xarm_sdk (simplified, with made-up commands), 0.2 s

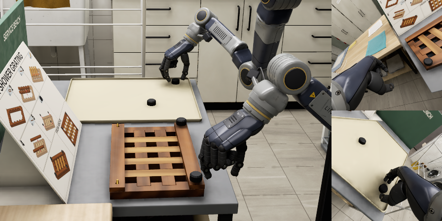R 304 -542 908, 0 0 -100, 100 3 0, 39, tips 15 20 124, 24 74 125, 6 74 125, -10 40 66, -21 39 59. L 420 310 1023, 0 0 -100, -100 0 0, 25, tips 14 -19 125, 15 -75 126, 7 -44 74, -10 -40 66, -21 -39 60. Base. Camera 733 1140 1545, -21 -89 -41, -98 22 2
right.set_servo_cartesian([303.6, -542.0, 908.2, -180.0, -0.2, 91.9])
right.set_gripper_position(347)
right.move_thumb(15.3, 19.8, 124.3)
right.move_index(23.6, 74.0, 125.0)
right.move_middle(6.0, 73.9, 125.1)
right.move_ring(-9.7, 40.3, 66.1)
right.move_little(-21.1, 38.6, 59.2)
left.set_servo_cartesian([419.7, 310.1, 1022.7, 179.9, -0.1, -90.2])
left.set_gripper_position(219)
left.move_thumb(14.4, -19.5, 124.8)
left.move_index(14.8, -74.8, 125.8)
left.move_middle(6.6, -43.7, 73.9)
left.move_ring(-9.7, -40.0, 66.0)
left.move_little(-21.4, -38.8, 59.7)
base.move(0.0, 0.0, 0.0)

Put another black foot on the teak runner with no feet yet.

right.set_servo_cartesian([303.7, -541.7, 899.6, -180.0, -0.1, 91.9])
right.set_gripper_position(348)
right.move_thumb(15.4, 19.7, 124.3)
right.move_index(23.6, 74.1, 125.0)
right.move_ring(-9.7, 40.0, 65.7)
right.move_little(-21.0, 38.9, 58.4)
left.set_servo_cartesian([419.7, 309.9, 1022.7, 179.9, -0.1, -90.3])
left.set_gripper_position(217)
left.move_thumb(14.5, -20.3, 124.9)
left.move_index(14.7, -74.7, 125.8)
left.move_middle(6.6, -43.5, 74.0)
left.move_ring(-9.8, -39.9, 65.9)
left.move_little(-20.9, -38.6, 59.5)
base.move(-0.1, 0.0, 0.0)
